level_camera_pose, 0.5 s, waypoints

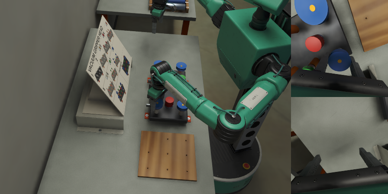R 120 981 1513, 0 100 0, -36 0 -93, 110. L 109 1057 969, 0 100 -1, -61 0 -80, 54. Base. Camera 1151, 4 72 69, 100 -5 0
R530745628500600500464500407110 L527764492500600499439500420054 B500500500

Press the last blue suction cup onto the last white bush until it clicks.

L527764492500600499439500420069
